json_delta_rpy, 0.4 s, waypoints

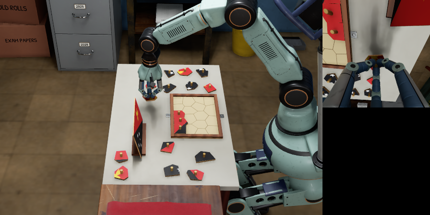R 519 -103 67, 1 0 -100, 92 -39 1, 4, tips 0 -10 146, 8 4 146, -10 6 146. Base. Camera 486 1253 1178, -1 -75 -66, -100 0 1

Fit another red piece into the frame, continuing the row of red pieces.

{"arm": {"position": {"x": -74.4, "y": 5.4, "z": 0.8}, "rotation": {"roll": 0.2, "pitch": 0.8, "yaw": 38.1}, "grip": 0.00, "thumb": {"thumb_x": 0.0, "thumb_y": 12.2, "thumb_z": -6.3}, "index": {"index_x": -15.4, "index_y": -8.6, "index_z": -10.3}, "middle": {"middle_x": 15.3, "middle_y": -8.8, "middle_z": -9.3}}, "base": {"forward": -0.2, "left": 0.2, "turn_left": 0.0}}
